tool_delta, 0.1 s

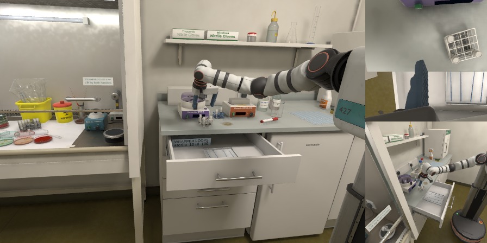R 73 284 1062, -12 94 32, 93 -1 38, 96. Camera 1303, 1 33 94, 100 -3 0

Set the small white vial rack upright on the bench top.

R501493493501500500501
